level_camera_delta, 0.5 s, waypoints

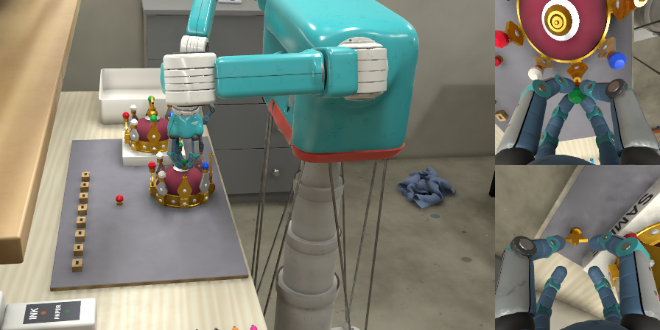R -116 734 1725, 2 100 -1, -100 2 -3, 41, tips 0 -27 123, 27 0 123, 0 28 123, -27 0 123. L -111 682 1352, 0 100 -1, 76 0 65, 12, tips 0 12 122, 13 0 123, 0 -13 123, -12 0 123. Base. Camera 819, 2 45 89, 100 -5 0

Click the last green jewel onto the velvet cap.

R500513500499500500500t500500500i500500500m500500500r500500500 L500500499500500500488t500477484i466500472m500534472r534500471 B500500500
